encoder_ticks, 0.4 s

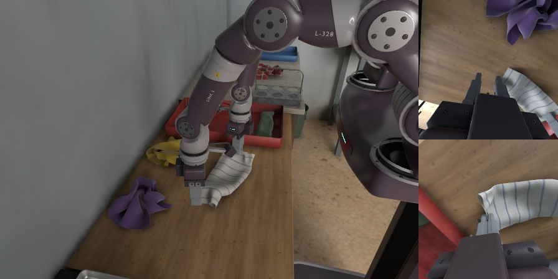R joints -8 49 23 97 1 10 -158, 425 -135 837, 1 0 -100, 25 97 1, 4. L joints -5 40 38 74 0 27 21, 485 148 874, 1 0 -100, 28 -96 1, 31. Torso joints 777. Base. Camera 297 685 1419, 23 -81 -55, -97 -26 -2
1953,2601,2314,3156,2060,2162,249,4,1986,2503,2483,2886,2051,2361,2290,31,777,0,0,2048

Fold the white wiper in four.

1953,2601,2314,3156,2060,2162,249,6,1952,2518,2476,2871,2051,2365,2168,34,777,0,0,2048
